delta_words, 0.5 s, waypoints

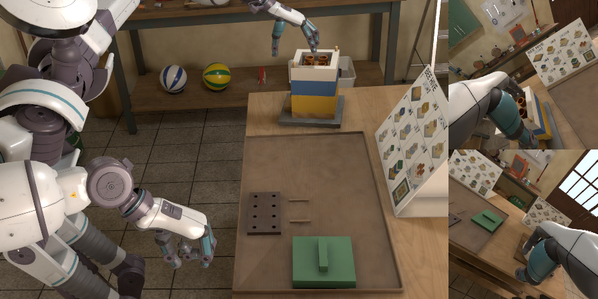R -149 772 732, -1 100 0, 100 1 -9, 21, tips 21 29 153, 23 86 155, 9 55 93. L 159 759 1650, 6 100 -3, -100 6 5, 110, tips 22 6 153, 30 -124 155, 5 -126 155. Base. Camera 1054, -6 57 82, 99 10 0

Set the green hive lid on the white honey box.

R right 0 close 1t500500500i500500500m500500500 L left 1 down 8 near 104 tipaway 0 close 39t500478500i500520500m500521500 B500500500
